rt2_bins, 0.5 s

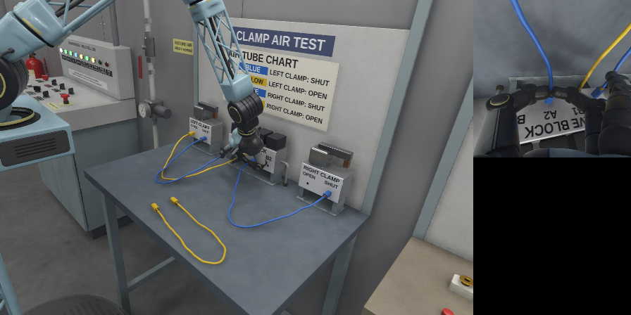R 720 -226 73, 39 24 -89, -12 97 20, 0, tips 0 -15 158, 30 105 171, 0 8 160, -30 106 170. Camera -48 -886 577, 66 62 -43, 70 -71 5

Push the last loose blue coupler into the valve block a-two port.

0 128 128 128 128 128 128 207 128 111 133 128 141 118 128 153 136 128 141 118
